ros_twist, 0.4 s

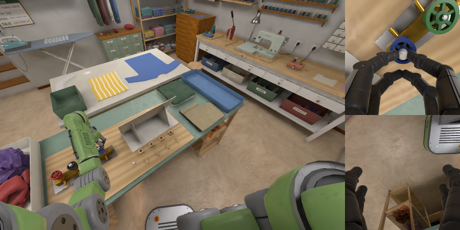R 105 -496 186, 0 0 -100, 0 100 0, 126, tips 18 -74 147, 18 74 147, -18 74 147, -18 -74 147. L 520 407 129, 0 0 -100, 19 98 0, 10, tips 18 13 146, 18 -13 147, -18 -5 146, -18 5 146. Base. Camera 109 -8 850, 64 -7 -76, -10 -99 0

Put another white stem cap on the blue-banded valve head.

right_twist: {linear: {x: 0.000, y: 0.000, z: 0.000}, angular: {x: 0.00, y: 0.00, z: 0.00}}
right_gripper: {position: 0.126}
right_thumb: {thumb_x: 0.000, thumb_y: 0.000, thumb_z: 0.000}
right_index: {index_x: 0.000, index_y: 0.000, index_z: 0.000}
right_middle: {middle_x: 0.000, middle_y: 0.000, middle_z: 0.000}
right_ring: {ring_x: 0.000, ring_y: 0.000, ring_z: 0.000}
left_twist: {linear: {x: -0.001, y: 0.001, z: -0.002}, angular: {x: 0.00, y: 0.00, z: 0.00}}
left_gripper: {position: 0.014}
left_thumb: {thumb_x: 0.000, thumb_y: 0.032, thumb_z: 0.011}
left_index: {index_x: 0.000, index_y: -0.046, index_z: 0.016}
left_middle: {middle_x: 0.000, middle_y: -0.040, middle_z: 0.016}
left_ring: {ring_x: 0.000, ring_y: 0.040, ring_z: 0.016}
cmd_vel: {linear: {x: 0.000, y: 0.000}, angular: {z: 0.000}}
